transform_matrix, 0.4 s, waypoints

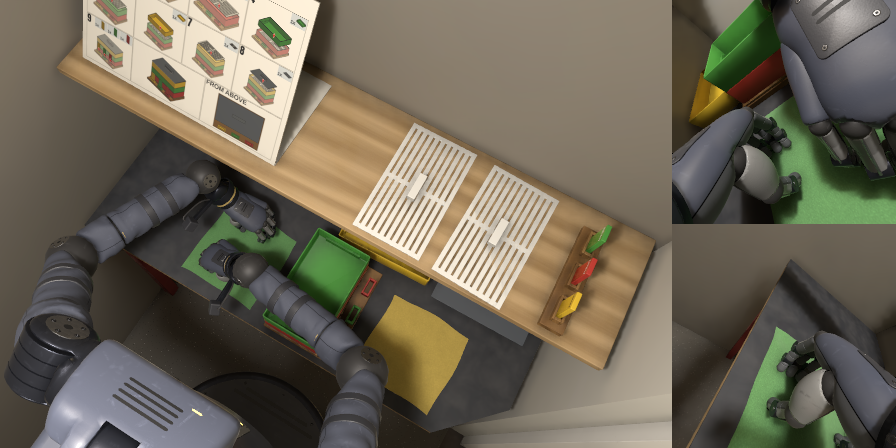R 370 232 735, 0 0 -100, 8 100 0, 35, tips 15 21 124, 21 71 125, 4 71 125, -12 72 122, -27 74 109. L 493 223 735, 0 1 -100, -10 100 1, 35, tips 15 -22 124, 21 -71 125, 5 -72 125, -13 -72 122, -28 -74 109. Base. Camera 160 -166 2115, 31 16 -94, 51 -86 3
right matrix: -0.997 0.077 0.003 0.370 0.077 0.997 0.000 0.232 -0.003 0.001 -1.000 0.735; gripper: 0.035; thumb: 0.015 0.021 0.124; index: 0.021 0.071 0.125; middle: 0.004 0.071 0.125; ring: -0.012 0.072 0.122; little: -0.027 0.074 0.109
left matrix: -0.995 -0.096 -0.001 0.493 -0.096 0.995 0.005 0.223 0.001 0.005 -1.000 0.735; gripper: 0.035; thumb: 0.015 -0.022 0.124; index: 0.021 -0.071 0.125; middle: 0.005 -0.072 0.125; ring: -0.013 -0.072 0.122; little: -0.028 -0.074 0.109
base: 0.000 0.000 0.000

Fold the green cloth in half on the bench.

right matrix: -0.997 0.077 0.001 0.370 0.077 0.997 -0.003 0.231 -0.001 -0.003 -1.000 0.730; gripper: 0.016; thumb: 0.015 0.022 0.125; index: 0.021 0.066 0.126; middle: 0.004 0.063 0.125; ring: -0.012 0.063 0.122; little: -0.027 0.065 0.109
left matrix: -0.995 -0.096 -0.004 0.492 -0.096 0.995 0.012 0.224 0.002 0.012 -1.000 0.731; gripper: 0.023; thumb: 0.015 -0.027 0.124; index: 0.021 -0.064 0.126; middle: 0.004 -0.064 0.125; ring: -0.013 -0.062 0.122; little: -0.028 -0.065 0.109
